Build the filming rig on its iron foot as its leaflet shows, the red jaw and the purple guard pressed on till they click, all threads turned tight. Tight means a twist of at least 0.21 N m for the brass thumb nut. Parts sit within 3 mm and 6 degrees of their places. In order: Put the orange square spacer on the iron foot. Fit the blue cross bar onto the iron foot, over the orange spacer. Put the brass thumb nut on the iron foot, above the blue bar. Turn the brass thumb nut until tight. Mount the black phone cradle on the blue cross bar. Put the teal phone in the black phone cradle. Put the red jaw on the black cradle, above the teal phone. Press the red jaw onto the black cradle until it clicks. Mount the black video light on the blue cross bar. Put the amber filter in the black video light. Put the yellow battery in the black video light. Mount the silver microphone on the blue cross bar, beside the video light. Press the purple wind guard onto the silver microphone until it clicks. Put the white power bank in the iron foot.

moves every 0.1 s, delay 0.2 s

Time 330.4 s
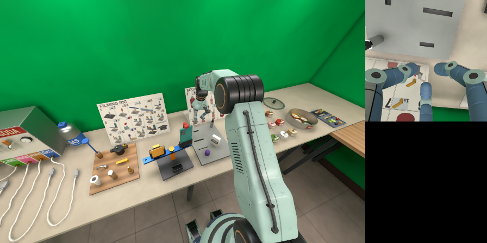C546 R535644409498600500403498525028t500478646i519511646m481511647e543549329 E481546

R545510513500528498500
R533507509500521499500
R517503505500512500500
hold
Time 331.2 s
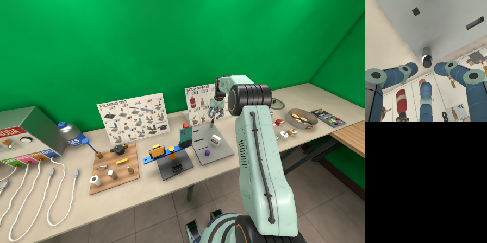C546 R556649415500600500425500566028t500478646i519511646m481511647e553557334 E481546

R500502500
R500512501
R499523502
R499527502
R499523500
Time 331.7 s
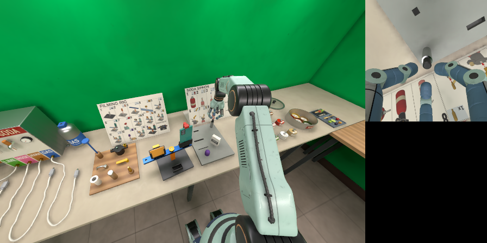C546 R556654416500600500425500566028t500478646i519511646m481511647e553560335 E481546

R500514499
hold
hold
Rt500504500i496498500m505497499
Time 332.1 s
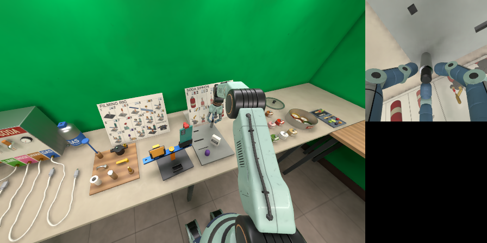C546 R556660416500600500425500566028t500478646i519511646m481511647e553563337 E481546

hold
Rt500504500i496498500m505497499
Rt500504500i496497500m504498500
Rt500504500i496497500m504498500
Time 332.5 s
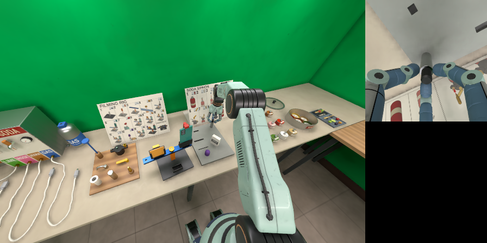C546 R556660416500600500425500566020t500482646i516510646m485508646e553563337 E481546

Rt500504500i496497500
Rt500504500i498499500m504498500
Rt500502499i496498498m503498498
Rt500506496i490494494m509495494
